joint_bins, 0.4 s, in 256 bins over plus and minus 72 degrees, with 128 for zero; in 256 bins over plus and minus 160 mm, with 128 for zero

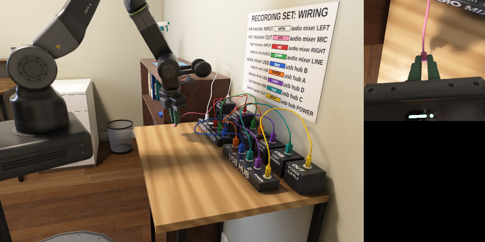R joints 3 47 101 28 21 -32, 510 -39 822, 22 16 -96, 8 -99 -15, 11. Torso joints 478. Base. Camera 19 -835 1153, 52 79 -34, 84 -55 0

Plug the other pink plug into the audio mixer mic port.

139 129 120 203 119 38 0 128 128 128 128
